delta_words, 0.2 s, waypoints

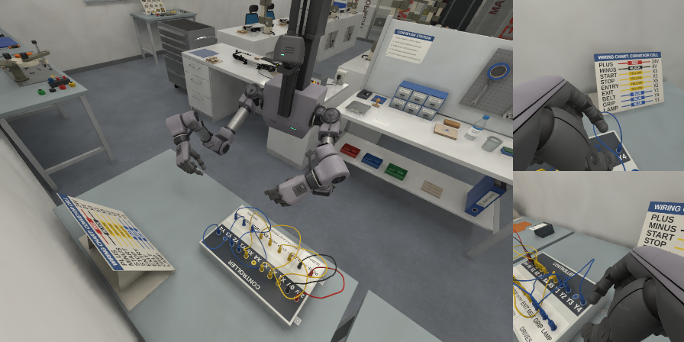R -192 679 710, 66 74 -16, -23 0 -97, 12, tips 15 27 124, 22 65 126, 5 43 74, -11 40 66, -27 37 60. L 93 598 536, -49 75 44, 71 5 71, 12, tips 15 -28 125, 22 -66 125, 5 -44 75, -11 -40 66, -27 -38 59. Base. Camera 936, 4 68 73, 100 -6 0

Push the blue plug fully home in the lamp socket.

R left 31 up 41 away 21 tipnear 1 cw 2t500500500i500500499m500500500r500500500l499500500 L right 0 close 1t500500500i500500500m500500500r500500500l500500500 B500500500
